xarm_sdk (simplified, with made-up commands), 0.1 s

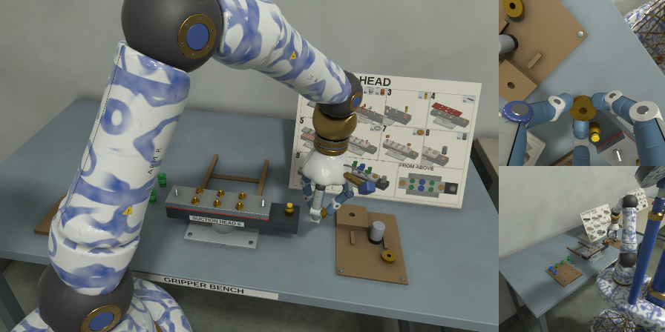R 328 -346 967, 0 0 -100, -12 99 0, 22, tips 0 -19 146, 17 10 146, -16 8 146. Base. Camera -243 -196 1494, 81 -1 -59, 0 -100 1
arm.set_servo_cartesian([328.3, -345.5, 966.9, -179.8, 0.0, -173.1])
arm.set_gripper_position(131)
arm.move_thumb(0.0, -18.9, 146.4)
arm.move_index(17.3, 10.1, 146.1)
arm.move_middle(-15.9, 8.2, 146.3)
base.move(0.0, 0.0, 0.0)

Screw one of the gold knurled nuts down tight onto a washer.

arm.set_servo_cartesian([347.3, -301.9, 980.7, -180.4, 0.2, -168.6])
arm.set_gripper_position(41)
arm.move_thumb(0.0, -6.5, 140.9)
arm.move_index(1.0, 0.5, 138.0)
arm.move_middle(0.5, -0.4, 137.4)
